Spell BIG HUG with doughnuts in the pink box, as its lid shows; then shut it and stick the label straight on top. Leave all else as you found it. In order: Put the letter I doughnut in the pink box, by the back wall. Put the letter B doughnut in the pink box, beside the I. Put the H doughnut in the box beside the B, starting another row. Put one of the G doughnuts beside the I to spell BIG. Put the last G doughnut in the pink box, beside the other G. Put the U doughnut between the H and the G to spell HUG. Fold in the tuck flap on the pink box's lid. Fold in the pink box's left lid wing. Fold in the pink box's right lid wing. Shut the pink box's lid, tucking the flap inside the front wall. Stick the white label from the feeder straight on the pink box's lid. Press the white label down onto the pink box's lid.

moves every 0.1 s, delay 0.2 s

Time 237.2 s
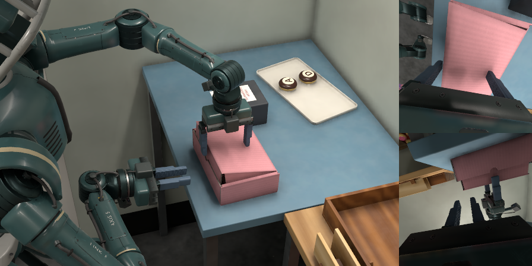C540 R485735492595512528472496596023e463735408 L508743523499600499595502530103e452685572

R500500501499500499500 L498507500498500508500
R497499506493501497500e497507510 L499507500498500506500
R493498512486501495500e493515520 L499505500499500505500
R488496522477501492500e488522532 L499497500
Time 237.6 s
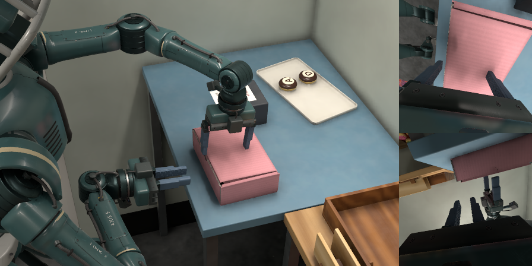C540 R485735492595511528472498596023e463735408 L508744523490599496595511530103e453686569

R487496530469500490500e483524540 L499489501500501502496
R489496537465498492500e481521543 L501481503499506501500
R492496540464496495500e480517542 L503478507499514499496
R497496542464493499500e480513541 L506482511499524498500
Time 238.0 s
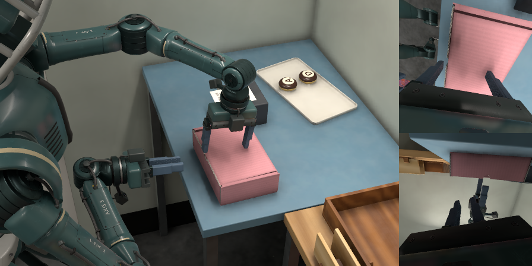C540 R481734502597510523475535590023e459743420 L508741523487599496595513528099e453686568

R500496541464491502500e482508541 L508488516499532497496
R504496542465488505500e495498539 L509492518499536497500
R507497543468484507500e509486536 L509492518499537497496
R512498545472478507500 L509492517499537497500
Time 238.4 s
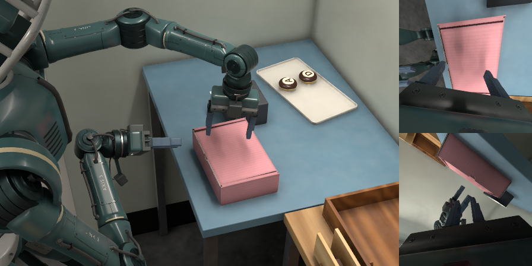C540 R480732519594523525467574558023e451749437 L511735528490599499599510492091e453682568

R516500548477472506500 L510492517499537496496
R519503551484468500500 L510492517499537496500
R520505552492467494500 L510492517499537496496e497495507
R520506549498469487500 L509492516498536497500e495494508
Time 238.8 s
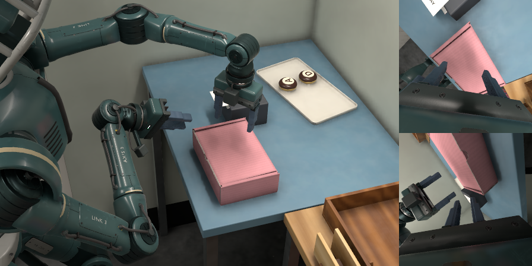C540 R486732539580543542448584513023e457741449 L515731536496600502581505442083e452680570

R517506544503474482500 L509492516499534497496e497495506
R511506534504481482500 L507494513499529497500e497496506
R507504523504488486500 L505496509499521498496e498498504
R503502511503494492500 L502498505500511499500
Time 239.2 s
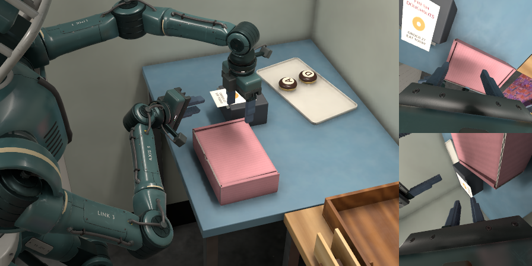C540 R493734559564530570465593492023e465734447 L519728542501600502544501410075e451678573

L501499502500504500496
R500501500500499499500
L500500500500500500496
hold
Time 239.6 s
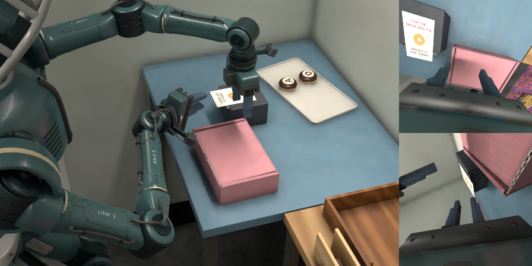C540 R494735563561521576475597493023e466734447 L520727544503600501530500405067e450678574

L500501500500500500496
hold
L500500500500500500496
hold
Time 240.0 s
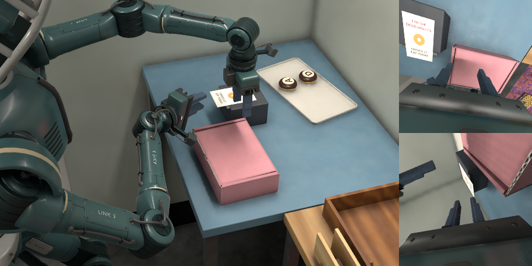C540 R494735563561521576475597493023e466734447 L520727544503600501530500405059e450678574

L500500500500500500496
hold
L500500500500500500496
hold
